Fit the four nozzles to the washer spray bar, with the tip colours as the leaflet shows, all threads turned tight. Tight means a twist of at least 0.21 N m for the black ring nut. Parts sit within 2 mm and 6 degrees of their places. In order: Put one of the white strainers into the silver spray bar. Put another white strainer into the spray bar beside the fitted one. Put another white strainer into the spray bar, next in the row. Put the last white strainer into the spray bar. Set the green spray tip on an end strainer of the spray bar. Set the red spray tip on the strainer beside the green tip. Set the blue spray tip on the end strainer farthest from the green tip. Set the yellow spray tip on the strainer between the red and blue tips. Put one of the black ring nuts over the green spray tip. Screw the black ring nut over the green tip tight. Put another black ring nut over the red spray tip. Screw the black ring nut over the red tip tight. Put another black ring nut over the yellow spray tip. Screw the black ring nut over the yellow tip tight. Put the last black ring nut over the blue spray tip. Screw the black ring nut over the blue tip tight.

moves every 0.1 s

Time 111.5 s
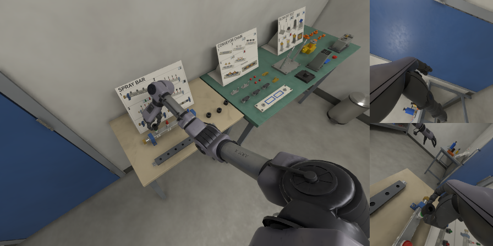C556 R459670357500600500425500434013t516528624i522567625m505544563r488543556l472540550e522625312 L375681206434572481566545439096t515512623i526395624m505394625r484394622l460398603e474648135 E447556

R499511500
R499511500
R500510500
R500510500
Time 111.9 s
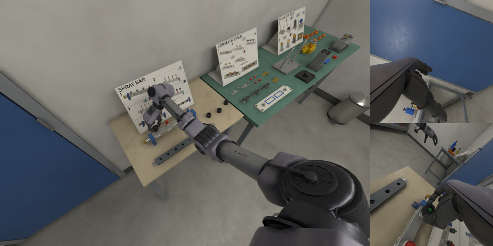C556 R458675357500600500425500434013t516528624i522567625m505544563r488543556l472540550e522625311 L375681206434572481566545439096t515512623i526395624m505394625r484394622l460398603e474648135 E447556

R500510500
R500508500
R500506500
Rt502514496
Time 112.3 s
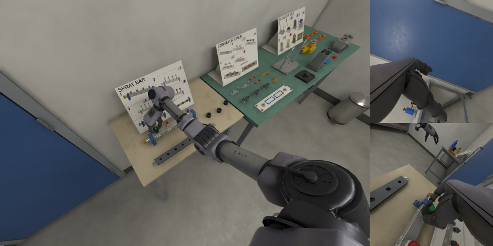C556 R459678357500600500425500434013t516527624i522566625m505544563r488543556l472540550e521625311 L375681206434572481566545439096t515512623i526395624m505394625r484394622l460398603e474648135 E447556

R499501500
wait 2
R500501500500512500500
R500501500500527500500
R501501501501541500500
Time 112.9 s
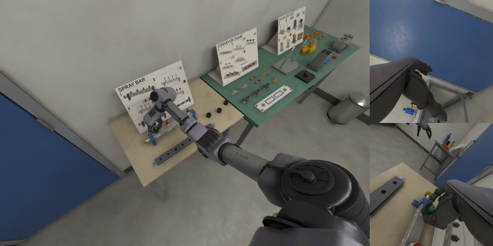C556 R459678357500600500418500443013t516527624i522566625m505544563r488543556l472540550e526630309 L375681206434573482566545439096t515512623i526395624m505394625r484394622l460398603e474648135 E447556

R500501501501551500500
R501501501500555501500
R501501501500557501500
R501501501501557500500
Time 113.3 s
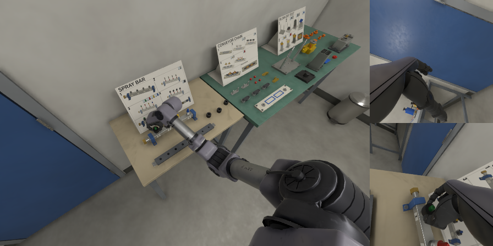C556 R459678357500600499403501524013t516528624i522566625m505544563r488543556l472540550e535643295 L375681206434573481566545439096t515512623i526395624m505394625r484394622l460398603e474648135 E447556

R502501501501556500500
R502501500501556500500t501514497
R502501500501557499500
R502501500501557499500
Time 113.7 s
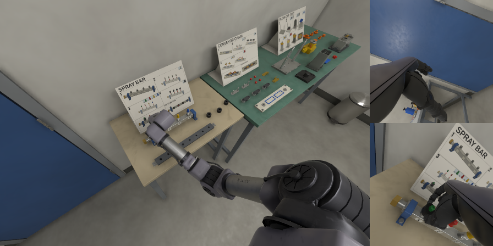C556 R459678357499600499452501587013t515528624i522566625m505544563r488543556l472540550e527646279 L375681206434572481566545439096t515512623i526395624m505394625r484394622l460398603e474648136 E447556

R503501500501556499500
R503501499501557499500
R503501499501556498500
R503501499500557498500
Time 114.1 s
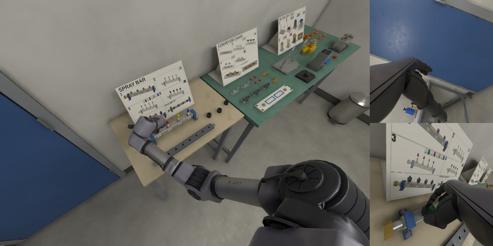C556 R458684356499600500532501595013t515528625i522566625m505544563r488543556l472540550e511645277 L373686206433572482565545439096t515512623i526395624m505394625r484394622l460398603e472654135 E447556

R503501499500555499500
R503501498500548499500
R503501498500539499500
R503501498499523499500
